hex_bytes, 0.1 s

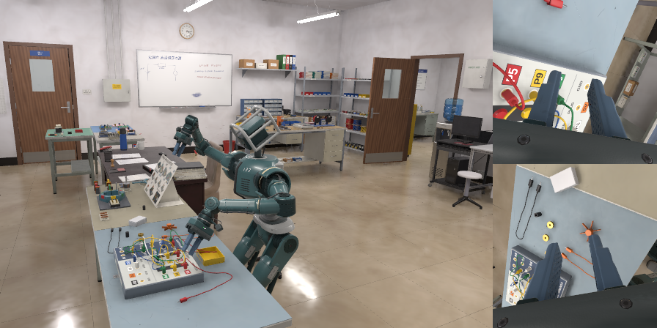R -392 445 2081, -39 90 -19, 49 38 79, 30. L -217 686 1356, -44 75 -50, -60 -65 -45, 30. Base. Camera 846, 1 23 97, 100 -2 0

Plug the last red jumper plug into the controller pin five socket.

800800800800800800BAB85783F8377C87DF68FBAC800800800
